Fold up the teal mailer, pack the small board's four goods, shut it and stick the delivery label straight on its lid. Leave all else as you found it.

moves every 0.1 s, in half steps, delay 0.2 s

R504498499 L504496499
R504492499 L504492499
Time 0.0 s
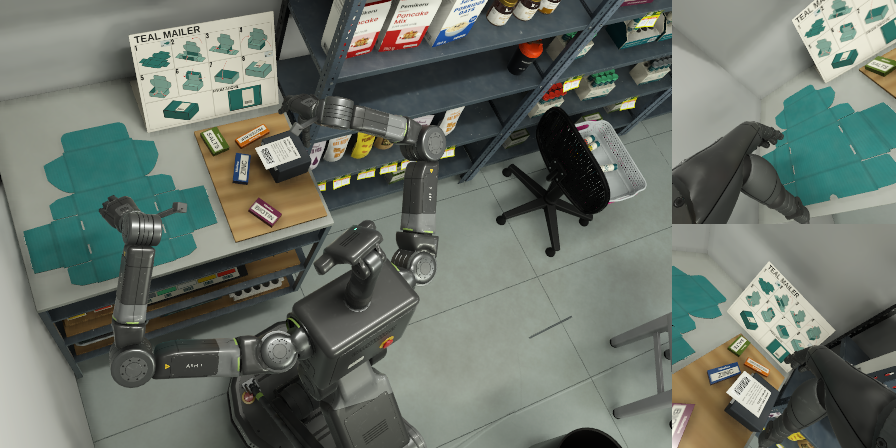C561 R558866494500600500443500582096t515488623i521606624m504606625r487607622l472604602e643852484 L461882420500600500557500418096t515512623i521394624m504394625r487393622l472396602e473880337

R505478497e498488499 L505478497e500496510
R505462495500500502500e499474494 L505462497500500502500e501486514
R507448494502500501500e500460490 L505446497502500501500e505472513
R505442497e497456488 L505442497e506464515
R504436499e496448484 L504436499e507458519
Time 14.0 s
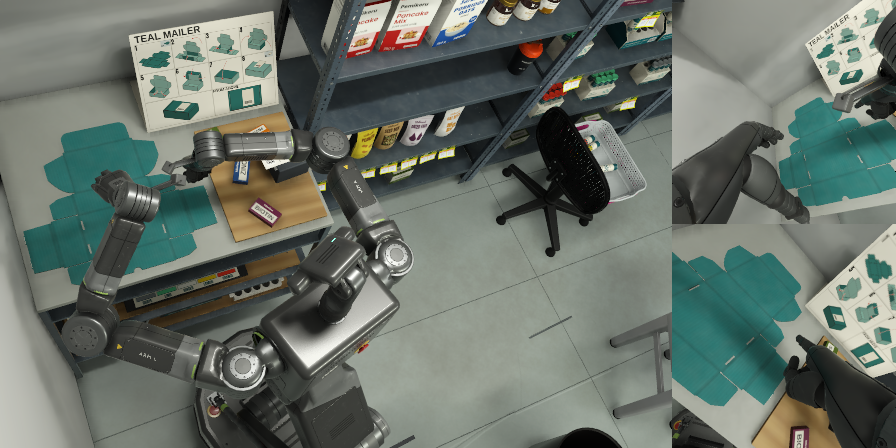C561 R499900458522591464454542578000t526584587i527646595m505540564r490538558l479537554e578853471 L458854421500600497558498418096t515512623i521394624m504394625r487393622l472396602e453856348

R513532509500502500500 L425592521486496503500e500532498
R511528510 L427586522489496505500
R512532505 L427588522489494505500
R509530504 L427586520489494505500
R507532502 L427588520487494505500
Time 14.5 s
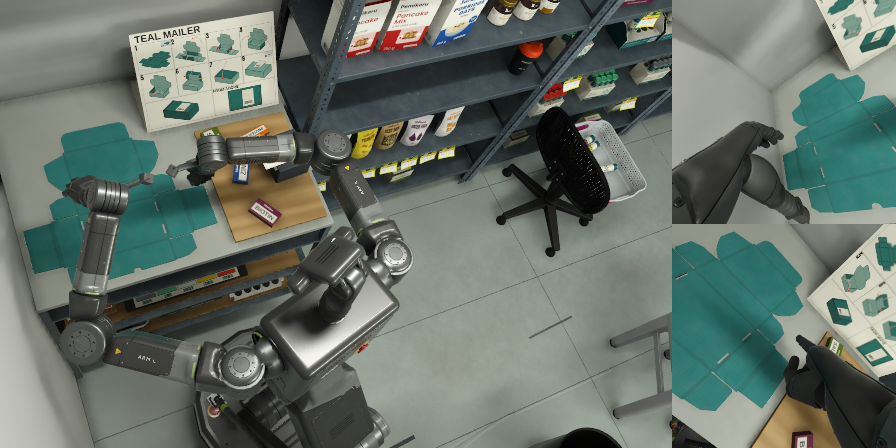C561 R501908460522591463454542578000t526584587i527646595m505540564r490538558l479537554e581858472 L441875426497599487561492421096t515512623i521394624m504394625r487393622l472396602e452861343

R505532503 L427586522487496507500
R505532503 L427588522489496507500
R505532503 L429590522489496507500
R504532501 L435594519489496505500
R504532499 L444598516491496504500
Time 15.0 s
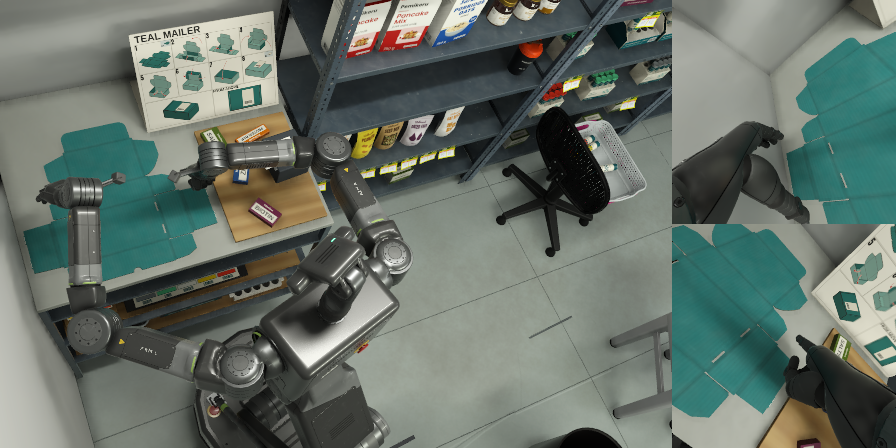C561 R502917461522591464454542578000t526584587i527646595m505540564r490538558l479537554e582862473 L420899431494597476565485425096t515512623i521394624m504394625r487393622l472396602e454867349

R504532499 L466606511
R502530500 L485606506
R502518500 L498572500
L502528500500500502500
hold
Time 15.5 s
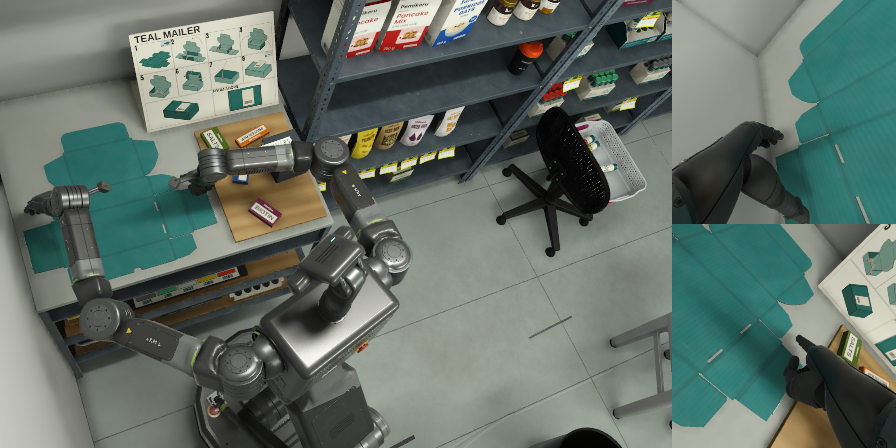C561 R502925461522591463454542578000t526584587i527646595m505540564r490538558l479537554e582867472 L409924434493595470567482428096t515512623i521394624m504394625r487393622l472396602e458876357

R504498499
hold
R502498500
hold
L504494499
hold
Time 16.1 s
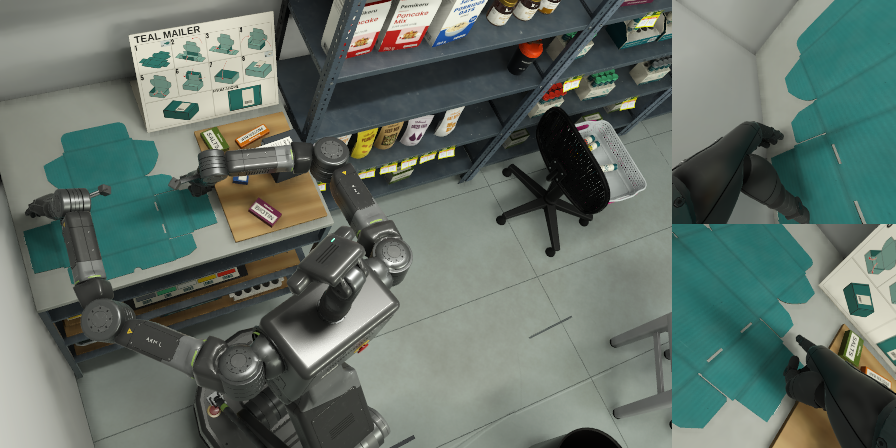C561 R503925461521591464454542578000t526584587i527646595m505540564r490538558l479537554e582868472 L409926434493595470567482428096t515512623i521394624m504394625r487393622l472396602e458877358

hold
L504496499
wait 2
R501516498 L501516496
R500532498500498500500 L500532494
R500540498 L500540494
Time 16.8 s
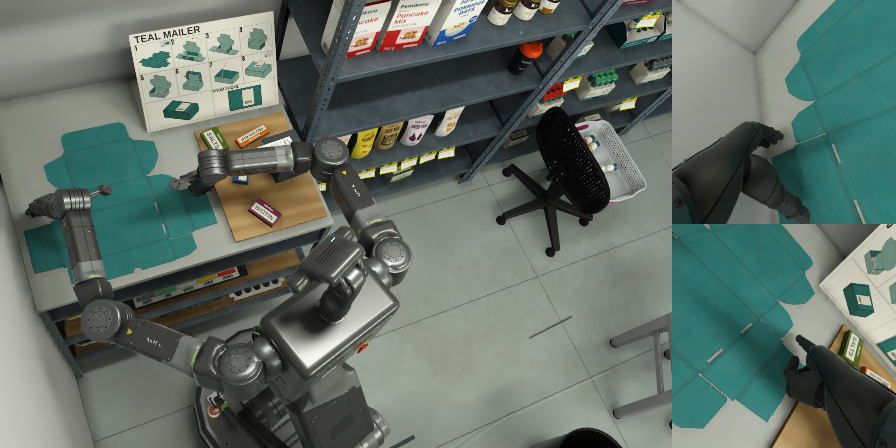C561 R502925461521591464454542578000t526584587i527646595m505540564r490538558l479537554e582867472 L410926434493595470567483428096t515512623i521394624m504394625r487393622l472396602e458877357

R500534498 L501532498
R501520498 L504518499500498502500
Ri501500499
Ri502502497
Ri503502497 L502504500498500499500
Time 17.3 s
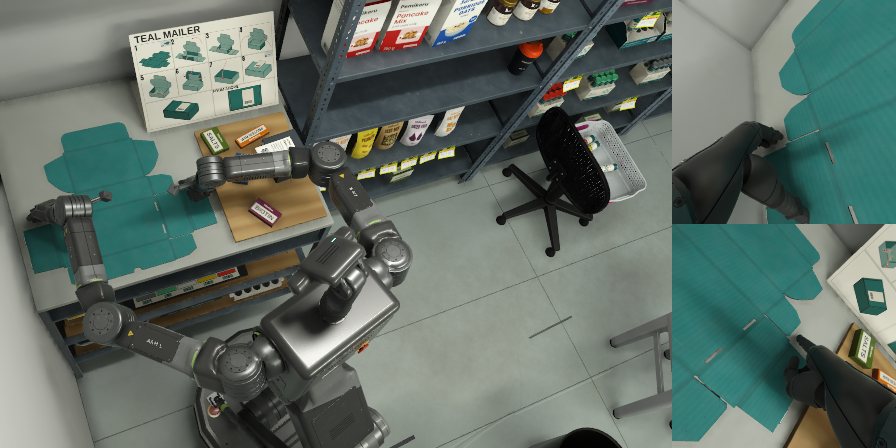C561 R502933461521591464453541578000t526584587i526646594m505540564r490538558l479537554e582871471 L409933433492595471567484428096t515512623i520394624m504393625r487393622l472396602e459881357

Ri502498502
L501504498i501500500
R502500493i500495506 L504504491i502500500
R499498482i498490512 L507502478
R497498472i497489512 L510502467
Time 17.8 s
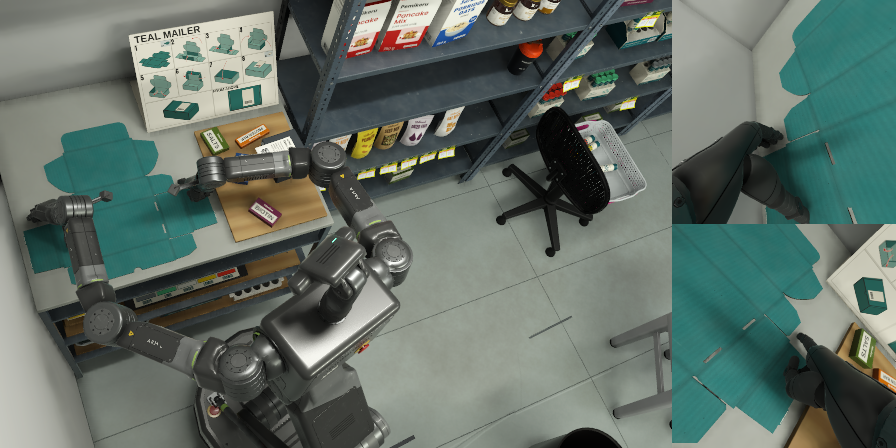C561 R502933461521591464454541578000t526584587i528647591m505540564r490538558l479537554e582872471 L409933433492595471568484428096t515512623i520394624m504394625r487393622l472396602e459881357

R498498466i497489512 L513500460i501503501
R503500462i498489511e490500494 L514500457i501504502
R512502456i501492508e497500497 L517500454i500504502
R520504450i504495506e500502500 L521502451
R524504447495500497500i507499502e502506500 L520502450
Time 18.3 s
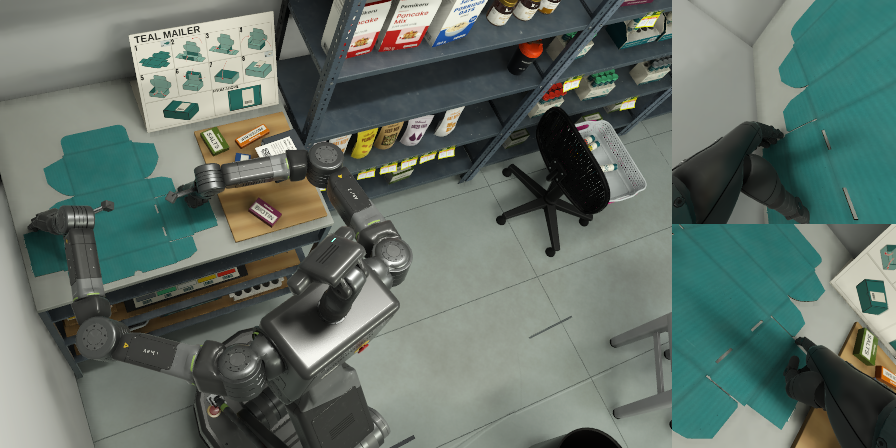C561 R501932454520591465454540579000t526584587i524640600m505540564r490538558l479537554e580871470 L412932426491595471567484428096t515512623i522393624m504393625r487393622l472396602e457882348

R524504447i508502498e502508500 L520502450i500503501
R522504449i508501497e500506498 L521502451m501501500
R520504450i505504494 L521502451497502497500i500504501
R520502450i502504494 L521502453
R520502450i498505494 L521502453
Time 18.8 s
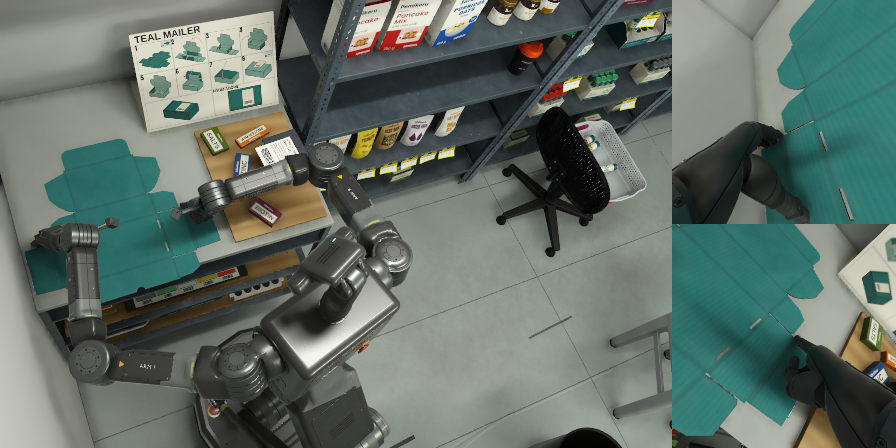C561 R505932443520591465454541579000t526584587i530644596m505540564r490538558l479537554e581872471 L416933414491595471568484428096t515512623i521393624m504393625r487393622l472396602e455883335

R521500451i494505493 L523502453m500501501e497490453
R521498451i493504493 L523502451
R519498454i494501498 L521502451i501505502
R516474467i498498502 L515492463
R512432489i503498503 L505476480i501505501m499500500
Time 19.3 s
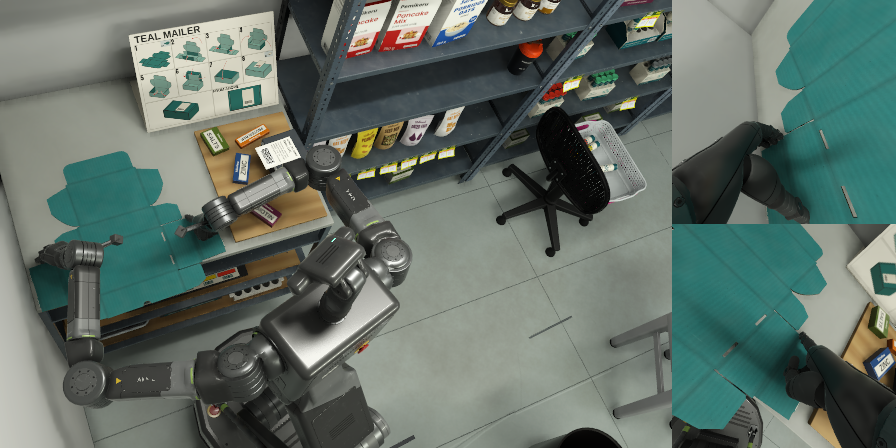C561 R510933431521591464454542578000t526584587i524651587m505540564r490538558l479537554e580874470 L420932403491595471567484427096t515512623i521394624m504394626r487393622l472396602e454881323

R505412513500490500500i506498503e505450511 L501460498m500499500
R501428537500474500500i504499501e517450516 L501450504500500500500i500498499
R500458548500464500500i502500500 L511456503502504500500
R499480554500460500500 L526468498505506497500i499496499
R499490552500460500500 L540482494507508496500
